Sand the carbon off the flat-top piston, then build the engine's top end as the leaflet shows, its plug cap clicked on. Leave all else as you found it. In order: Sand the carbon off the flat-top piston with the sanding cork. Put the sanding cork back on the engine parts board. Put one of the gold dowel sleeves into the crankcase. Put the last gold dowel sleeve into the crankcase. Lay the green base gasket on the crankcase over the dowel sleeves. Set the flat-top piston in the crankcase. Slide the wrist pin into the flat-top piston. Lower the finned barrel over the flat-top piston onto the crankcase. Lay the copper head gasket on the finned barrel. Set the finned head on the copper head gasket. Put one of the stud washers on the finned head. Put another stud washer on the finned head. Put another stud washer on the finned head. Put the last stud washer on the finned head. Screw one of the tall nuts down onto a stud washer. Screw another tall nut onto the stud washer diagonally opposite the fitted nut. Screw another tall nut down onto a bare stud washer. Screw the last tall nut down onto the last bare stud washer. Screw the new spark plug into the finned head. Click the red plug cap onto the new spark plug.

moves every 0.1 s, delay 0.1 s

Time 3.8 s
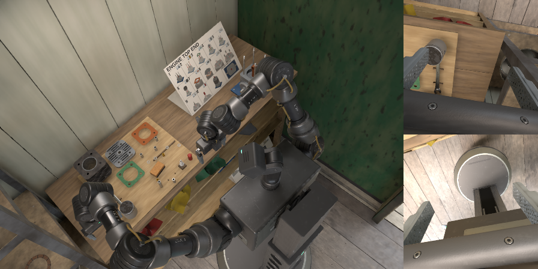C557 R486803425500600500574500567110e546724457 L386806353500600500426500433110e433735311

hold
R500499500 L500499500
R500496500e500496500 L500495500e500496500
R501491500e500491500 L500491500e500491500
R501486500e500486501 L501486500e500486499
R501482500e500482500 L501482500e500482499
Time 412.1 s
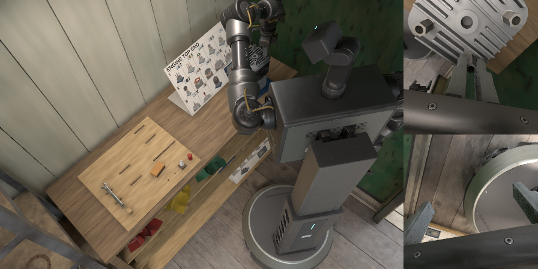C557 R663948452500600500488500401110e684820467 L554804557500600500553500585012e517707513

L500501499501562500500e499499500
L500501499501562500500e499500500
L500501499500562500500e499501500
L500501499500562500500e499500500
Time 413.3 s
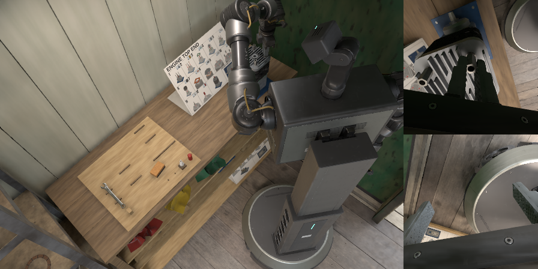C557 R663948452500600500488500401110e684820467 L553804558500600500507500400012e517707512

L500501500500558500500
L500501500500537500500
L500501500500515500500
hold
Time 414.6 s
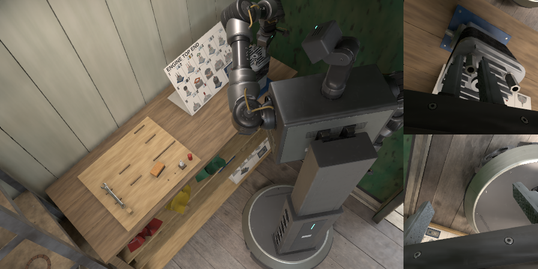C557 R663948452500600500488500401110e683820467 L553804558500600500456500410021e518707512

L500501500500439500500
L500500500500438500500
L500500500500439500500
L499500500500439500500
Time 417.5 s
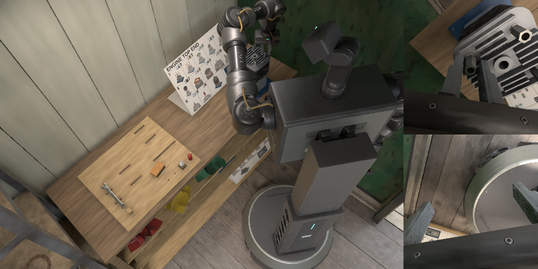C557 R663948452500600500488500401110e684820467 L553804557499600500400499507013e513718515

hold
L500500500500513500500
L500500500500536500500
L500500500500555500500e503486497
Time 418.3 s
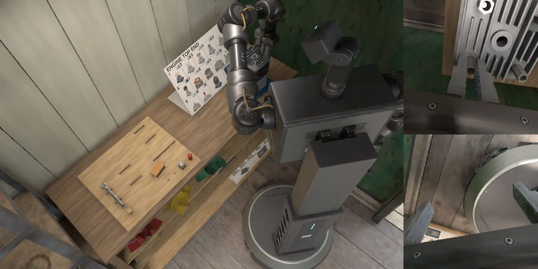C557 R663948452500600500488500401110e683820467 L553804558500600500450500586012e515711514

L501500500500562500500
L501500499500562500500e506490497
L501500499500561500500e502499500
L501500499500562500500e499502501
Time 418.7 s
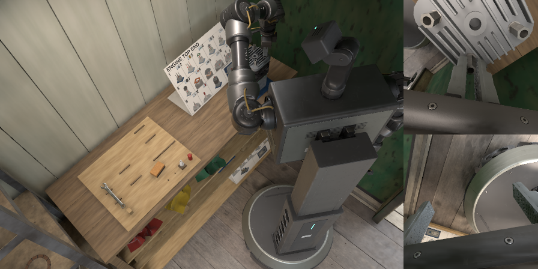C557 R663948452500600500488500401110e684820467 L553804558500600500533500594012e517707513

L501500499500562500500e500501500
L501500499501562500500e500500500
L501500499501562500500e500500500
L501500499500561500500e499500500
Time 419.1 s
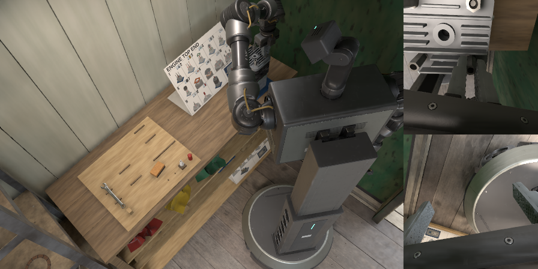C557 R663948452500600500488500401110e684820467 L553804558500600500594500535012e517707513

L501500499500562500500e499502501
L500500499500561500500e499500500
L500500499500561500500e500498499
L500500499500561500500e500500500
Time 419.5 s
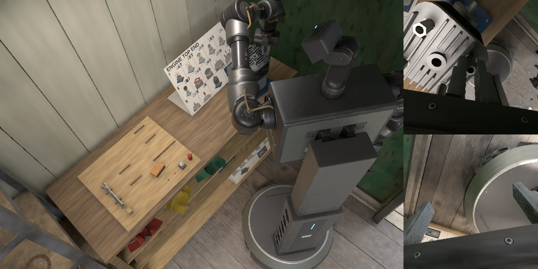C557 R663948452500600500488500401110e683820467 L553804558500600500587500451012e518707513

L500500499500562500500e498503501
L500500499500562500500
L500500499500562500500e501500500
L500500499500562500500e499501500
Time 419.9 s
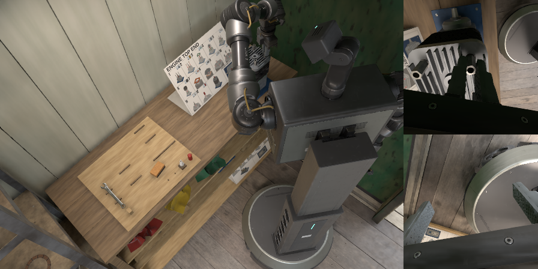C557 R663948452500600500488500401110e683820467 L554804558500600500518500402012e518707512

L500500499500561500500e498503501
L500500499500548500500
L500500500500525500500
hold
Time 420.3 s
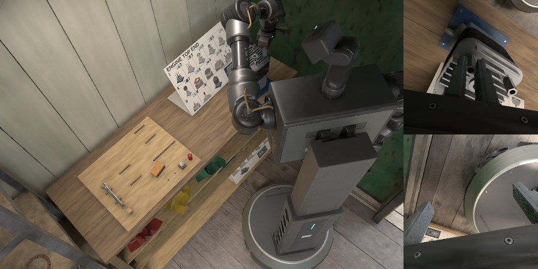C557 R663948452500600500488500401110e683820467 L554804558500600500446500416012e518707512

hold
hold
L500500500500500500510
L500500500500500500509
hold
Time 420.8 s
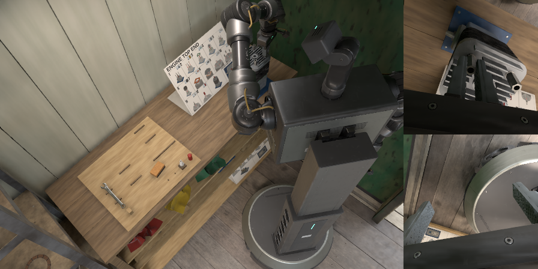C557 R663948452500600500488500401110e683820467 L554804558500600500444500417018e518707512

hold
L499500500500487500500
L499500500500464500500
L499500500500445500500
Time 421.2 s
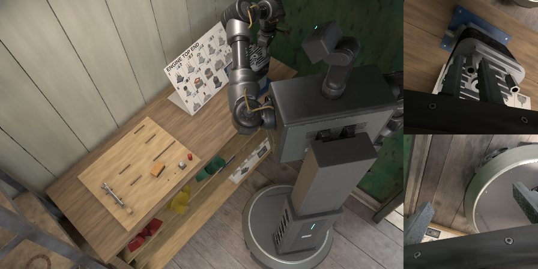C557 R663948452500600500488500401110e684820467 L554804558500600500464500407021e517708513

L499500500500439500500
L500500500500438500500
L500500499500439500500
L500500500500438500500
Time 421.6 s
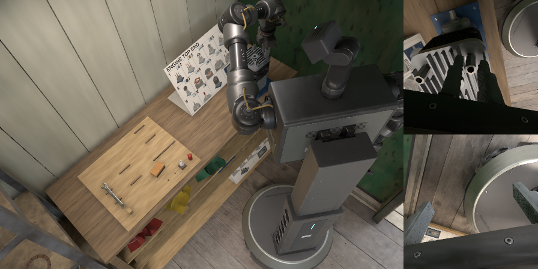C557 R663948452500600500488500401110e684820467 L553804557500600500547500412021e514714514

L500500500500438500500e497506501
L500500499500439500500e500500500
L500499500500439500500e500499500
L501499500500439500500e500501500
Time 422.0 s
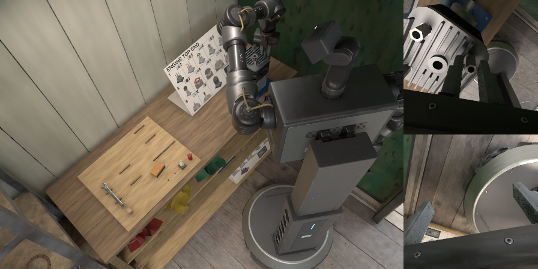C557 R663948452500600500488500401110e684820467 L553804557500600500598500479021e513716515

L500500500500438500500e501499500
L500500500500438500500e501499500
L500500500500438500500e500500500
L500500499500439500500e500501500
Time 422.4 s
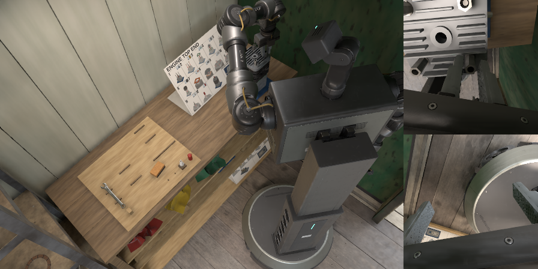C557 R663948452500600500488500401110e683820467 L554804558500600500579500562021e513716515

L500500500500438500500e500500500
L500499500500439500500e500500500
L500500500500438500500e501499500
L499500500500438500500e501500500
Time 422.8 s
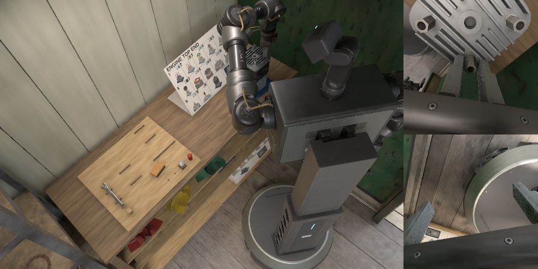C557 R663948452500600500488500401110e683820467 L554804558500600500503500600021e513716515

L500500500500438500500e500501500
L500500499500438499500e500499500
L500500500500439499500e500499500
L499499500500439500500e500501500
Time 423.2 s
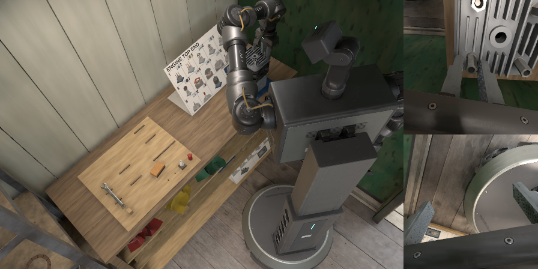C557 R663948452500600500488500401110e683820467 L553804558500600501425500567021e513716515

L500500500500438500500e500501500
L500500499500451500500
L500500500500474500500
hold
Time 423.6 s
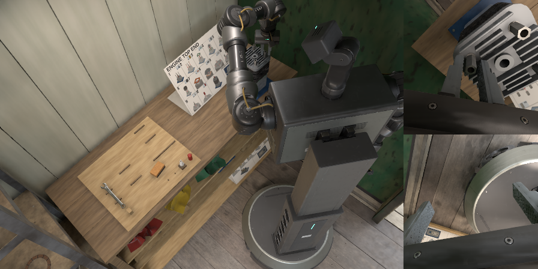C557 R663948452500600500488500401110e684820467 L553804557499600500400499507021e513717515

L500500500
hold
L500500499500500500488
hold
hold
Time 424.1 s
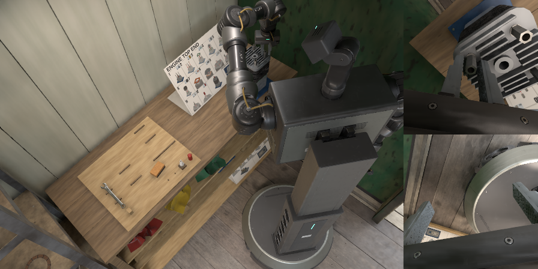C557 R663948452500600500488500401110e684820467 L553804557499600500400499506014e513717515

hold
L500500500500505500500
L500500500500525500497e502491498
L500500500500547500497
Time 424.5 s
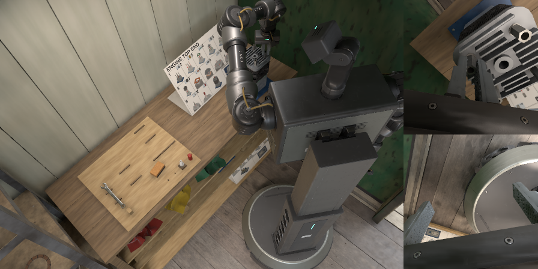C557 R663948452500600500488500401110e683820467 L553804557499600500401499512012e513717515

L500500500500559500497
L500500500499561500500e506485496
L501500500500561500500
L501500500500561500500
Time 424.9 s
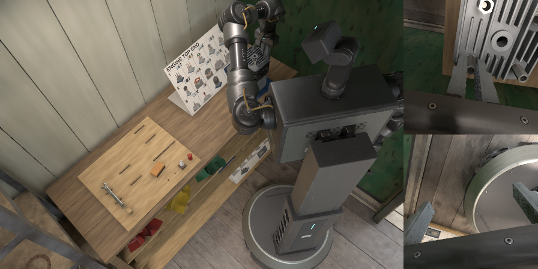C557 R663948452500600500488500401110e683820467 L553804558500600500440500580012e515711514

L501500500500562500500
L501500499500561500500e503496499
L501500499500562500497e500501500
L501500499500561500500e500501500
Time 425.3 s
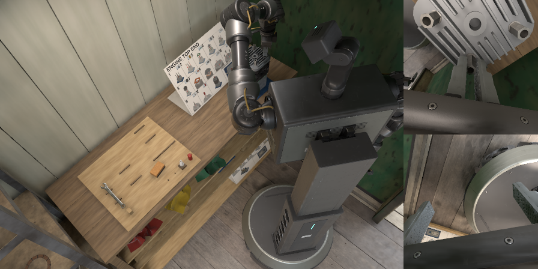C557 R663948452500600500488500401110e683820467 L553804558500600500534500594012e517707513

L501500499501562500497e500500500
L501500499501561500497e499501501
L501500499500562500500e499501500
L501500499500562500500e500501500
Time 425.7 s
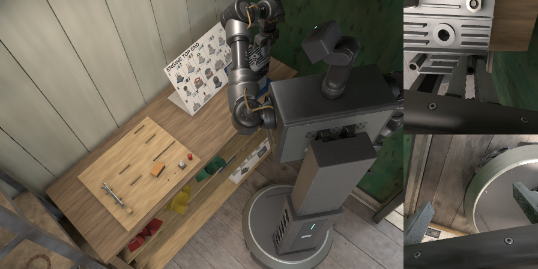C557 R663948452500600500488500401110e683820467 L553804558500600500594500535012e517707513

L500500499500562500500e500500500
L500500499500562500500e499500500
L500500499500562500500e500499500
L500500499500561500500e500500500
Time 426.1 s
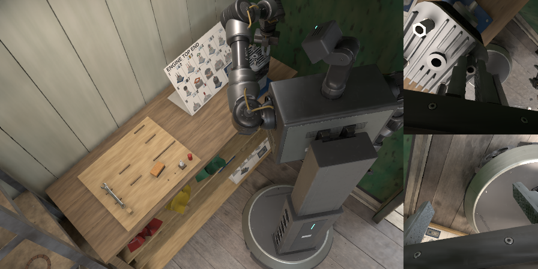C557 R663949452500600500488500401110e684820467 L553804558500600500592500460012e517707513

L500500499500562500500e500500500
L500500499500562500500e499501500
L500500499500562500500e499501500
L500500499500561500500e500498499
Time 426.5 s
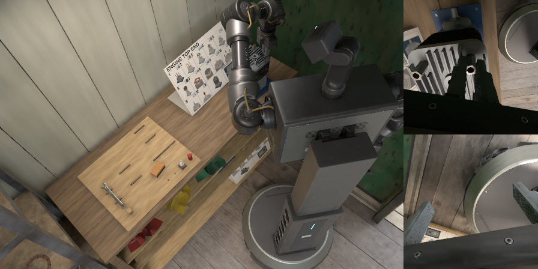C557 R663949452500600500488500401110e684820467 L554805558500600500518500402012e517708513

L500500499500561500500e500498499
L500500499500558500500
L500500499500538500500
hold
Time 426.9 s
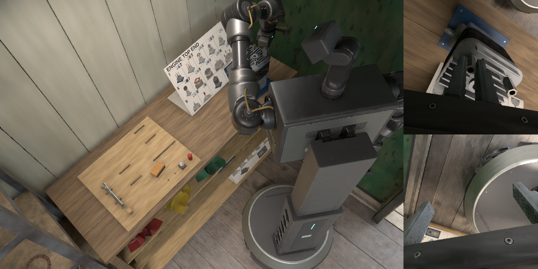C557 R663948452500600500488500401110e684820467 L554805558500600500446500416012e519706512

hold
L500500500500500500497
L500500500500500500497
L500500500500500500497
L500500500500499500497
L500500500500499500497
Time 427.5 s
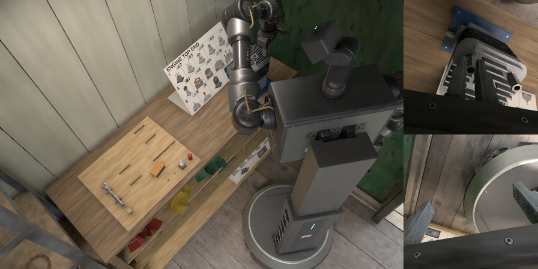C557 R663948452500600500488500401110e684820467 L554805558500600500444500417012e519706512

L500500500500500500497
L500500500500500500497
hold
L500500500500500500509
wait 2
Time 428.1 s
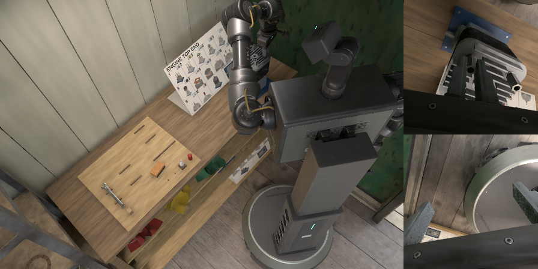C557 R663948452500600500488500401110e684820467 L554805558500600500444500417015e519706512

hold
L499500499500496500500
L499500499500476500500
L500500500500454500500
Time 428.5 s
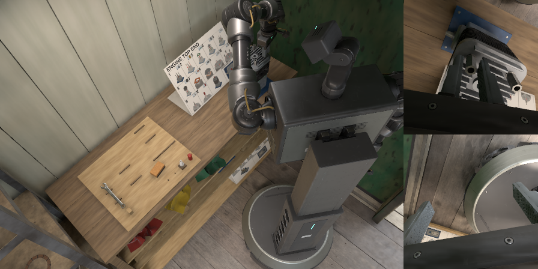C557 R663948452500600500488500401110e684820467 L554805557500600500446500416021e519706512

L500500501500441500500
L500500500500438500500
L499499500500437500500
L500500500500438500500
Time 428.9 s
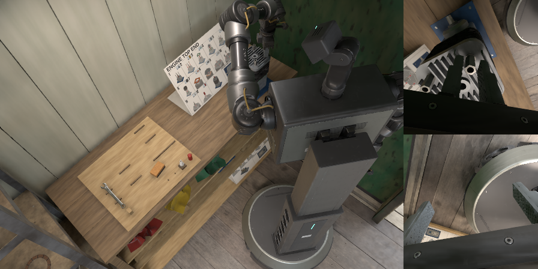C557 R663948452500600500488500401110e684820467 L554805557500600500527500404021e515712514

L499500500500439500500
L500500500500438500500e498508502
L500500499500438500500e499504501
L500499500500439500500e500500500
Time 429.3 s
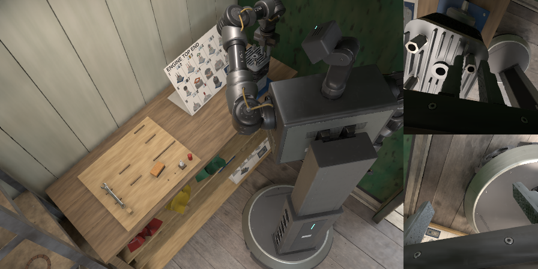C557 R663948452500600500488500401110e684820467 L553805558500600500591500459021e513716515

L500500499500439500500e501499500
L500500500500438500500e501499500
L500500500500438500500e501499500
L500500500500438500500e501499500
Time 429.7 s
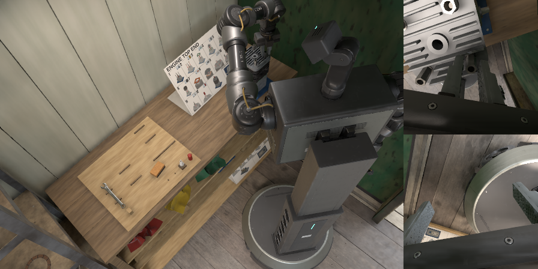C557 R663948452500600500488500401110e684820467 L554805557500600500590500544021e513716515

L500499500500439500500e501499500
L500500500500439500500e500501500
L500500500500438500500e500501500
L500500500500438500500e500501500
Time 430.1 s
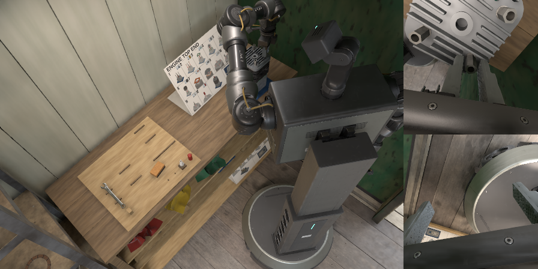C557 R663949452500600500488500401110e683820467 L553805558500600501525500597021e513716515

L500499500500438500500e500500500
L500500499500438500500e501500500
L500500499500439499500e500499500
L500500499500438499500e499500500
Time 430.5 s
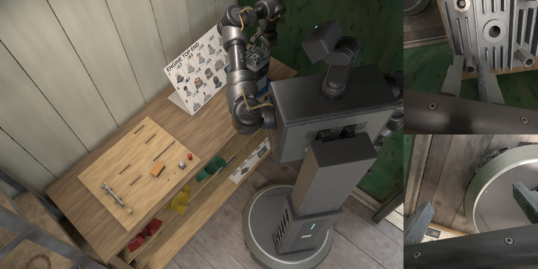C557 R663949452500600500488500401110e683820467 L553805557499600501442499581021e513716515

L499499500500438500500e500500500
L500500500499442500500e500502500
L500500500500463500500
L500500500500485500500
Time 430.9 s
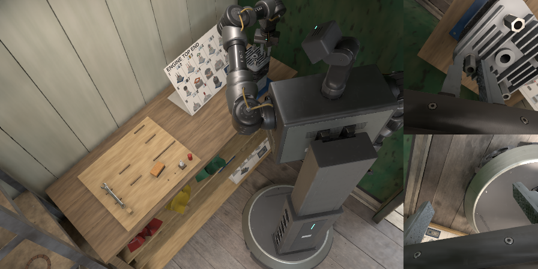C557 R663948452500600500488500401110e684820467 L553804557500600500401500512021e513717515

hold
hold
hold
L500500500500500500488
hold
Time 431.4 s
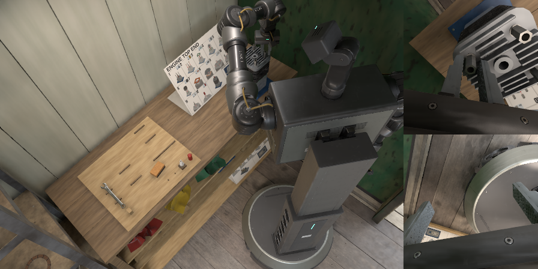C557 R663948452500600500488500401110e684820467 L553804557500600500400500506021e513717515

hold
hold
L500500500500504500500
L500500500500525500497
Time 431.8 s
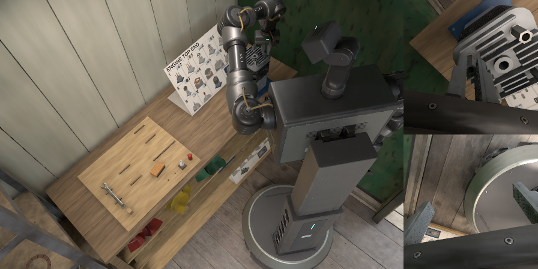C557 R663948452500600500488500401110e684820467 L553804558500600500400499507012e513717515

L500500500500547500497
L500500500500559500497e504486497
L500500500500561500497
L500500500500561500497
